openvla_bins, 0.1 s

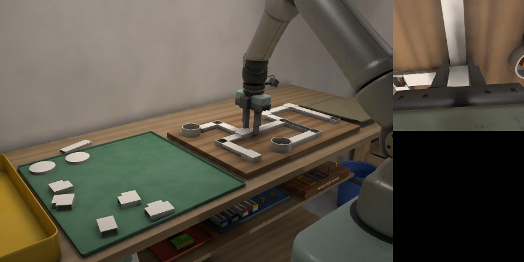R 178 -8 1192, -1 93 37, 62 29 -72, 34. Camera 477, 1 -93 -37

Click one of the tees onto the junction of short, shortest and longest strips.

128 128 128 128 128 128 65
